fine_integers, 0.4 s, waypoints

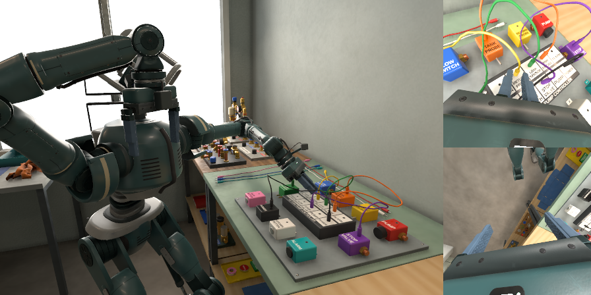R 300 -189 367, 0 0 -100, 0 100 0, 110. L 501 351 92, 73 6 -68, 8 -100 0, 19. Base. Camera 750 -601 519, -54 80 -27, 83 55 -3
29973,-18935,36714,-3,-31414,-33,11000,50114,35096,9210,-28490,-1079,-12441,1919,0,0,0

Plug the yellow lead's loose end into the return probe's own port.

29964,-18938,36707,-5,-31416,-35,11000,48344,35654,18998,-28954,-7435,-12020,1919,-21,2,-1
